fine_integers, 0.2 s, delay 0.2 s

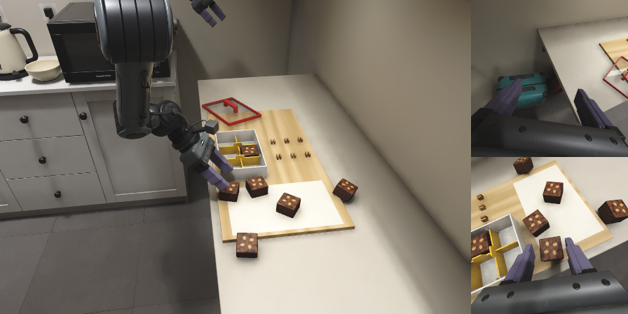R 172 -427 77, 54 -38 -75, -58 -82 0, 55. L 523 385 221, 49 -54 -68, -74 -67 0, 94. Base. Camera -89 -1013 626, 36 71 -61, 89 -45 0
17228,-42746,7729,26274,-8309,9874,5539,52332,38539,22109,23979,-10562,10391,9400,0,0,0

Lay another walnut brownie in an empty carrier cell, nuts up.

18028,-43322,6185,26268,-8362,9811,5539,52351,38572,22101,23978,-10558,10388,9400,2,-3,0
